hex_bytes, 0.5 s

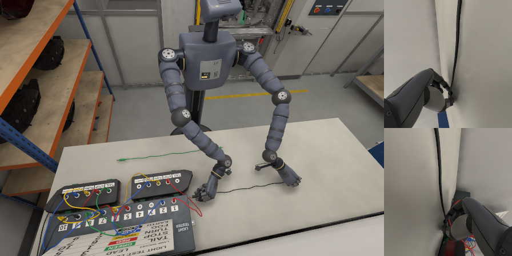R 83 897 253, -79 59 -16, 17 -4 -98, 6, tips 14 31 124, 15 62 126, 6 43 74, -10 40 66, -21 39 59. L 619 897 346, 80 59 12, -18 4 98, 6, tips 13 -32 124, 15 -63 125, 7 -43 74, -10 -40 66, -21 -39 59. Base. Camera 908, 5 79 61, 100 -6 0

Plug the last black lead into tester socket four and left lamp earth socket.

800800800800800800FFF80182B7FF8097807F8800800800800800800800800800800800800800800800FFF8047B17F780E84C7F4800800800800800800800800800800800800
